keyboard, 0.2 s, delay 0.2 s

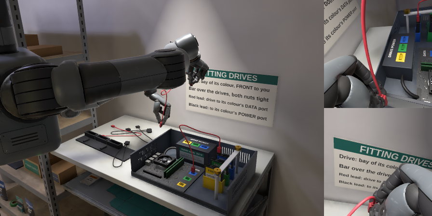R 124 284 1135, -20 93 31, 79 -3 61, 0, tips 17 39 123, 24 55 126, 6 44 119, -14 43 56. L -19 483 1161, -12 95 -29, -99 -14 -5, 0, tips 16 -42 122, 24 -57 126, 6 -45 121, -13 -42 57. Base. Camera 636, -1 34 94, 100 3 0

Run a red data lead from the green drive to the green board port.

R> d19 f7 s13 e1 L> a3 r5 s6 i1 q9 l1
